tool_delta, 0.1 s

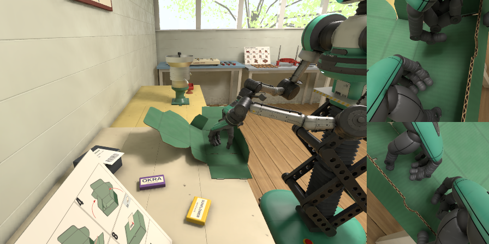R 222 422 892, 1 100 0, -95 0 -31, 30, tips 16 16 107, 16 78 107, 6 43 74, -10 40 66, -21 39 59. L 169 452 798, 5 100 -5, 64 -7 -76, 37, tips 15 -21 124, 21 -73 124, 4 -72 125, -12 -73 122, -27 -75 109. Base. Camera 470, -1 40 92, 100 1 0

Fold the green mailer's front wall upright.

R500502498500500500498t498502498i499500500m500500500r500500500l500500500 L500506513496500500499t501500500i500503501m500500501r500500500l500500500 B500500500
